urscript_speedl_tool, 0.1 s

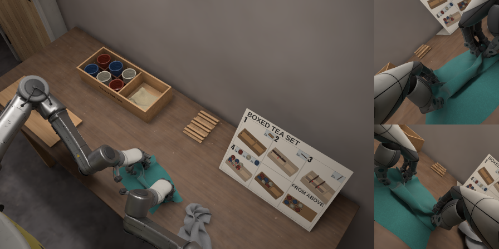R -123 1274 530, 3 100 4, 60 -5 80, 0, tips 18 45 133, 25 61 135, 6 60 135, -11 56 131. L -225 1286 650, 1 100 0, -80 1 -59, 35, tips 15 -29 132, 25 -78 134, 7 -82 134, -11 -81 132. Base. Camera 1300, -2 83 56, 100 2 0

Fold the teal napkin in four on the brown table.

speedl(in_tool([0.000, 0.000, 0.000, 0.00, 0.00, 0.00]), a=5) # right
rq_move(255) # right
set_thumb([0.000, 0.000, 0.000]) # right
set_index([0.000, 0.000, 0.000]) # right
set_middle([0.000, 0.000, 0.000]) # right
set_ring([0.000, 0.000, 0.000]) # right
speedl(in_tool([0.001, -0.008, 0.000, 0.00, 0.00, 0.00]), a=5) # left
rq_move(191) # left
set_thumb([0.000, 0.000, 0.000]) # left
set_index([0.000, 0.000, 0.000]) # left
set_middle([0.000, 0.000, 0.000]) # left
set_ring([0.000, 0.012, -0.005]) # left
set_base([0.000, 0.000, 0.00])
